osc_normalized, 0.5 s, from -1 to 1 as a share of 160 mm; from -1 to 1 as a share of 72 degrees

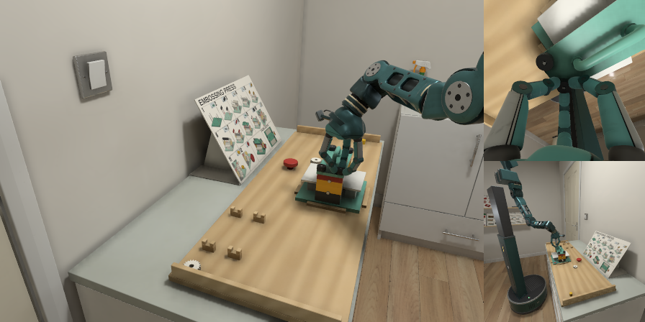R 200 -450 133, 0 0 -100, -100 9 0, 17, tips 0 -16 151, 14 8 151, -15 9 151. Base. Camera 569 315 528, -13 -90 -42, -99 14 -1

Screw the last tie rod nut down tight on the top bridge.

[0.003, -0.002, 0.001, -0.005, 0.004, -0.545, 0.82, 0.000, 0.048, -0.039, -0.048, -0.028, -0.051, 0.040, -0.021, -0.048, 0.000, 0.000, 0.001]
